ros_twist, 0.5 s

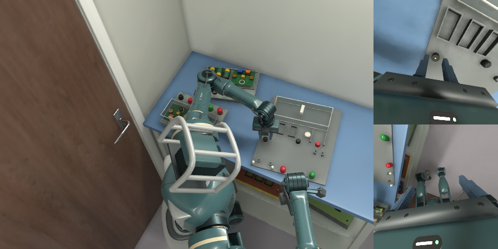R 334 -113 1103, 0 0 -100, 0 -100 0, 110. L 357 303 895, 0 0 -100, 92 -38 0, 33. Base. Camera 93 -585 2477, -4 55 -84, 98 -15 -15

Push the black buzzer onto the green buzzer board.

right_twist: {linear: {x: 0.000, y: 0.000, z: 0.000}, angular: {x: 0.00, y: 0.00, z: 0.00}}
right_gripper: {position: 0.110}
left_twist: {linear: {x: 0.000, y: 0.001, z: -0.033}, angular: {x: 0.00, y: 0.00, z: 0.00}}
left_gripper: {position: 0.033}
cmd_vel: {linear: {x: 0.000, y: 0.000}, angular: {z: 0.000}}
